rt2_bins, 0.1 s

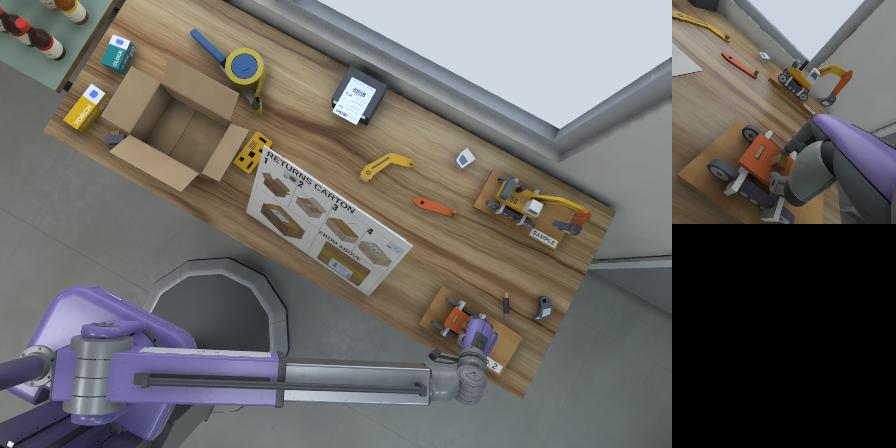R 452 -700 91, 1 -2 -100, 100 -9 2, 8, tips 15 28 122, 15 68 123, 6 35 84, -9 31 77, -18 31 69. Base. Camera 419 -329 1416, 10 4 -99, 44 -90 1

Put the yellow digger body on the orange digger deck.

0 128 128 129 128 128 128 231 128 128 128 128 128 128 128 129 129 128 128 128 128 128 128 128 128 128
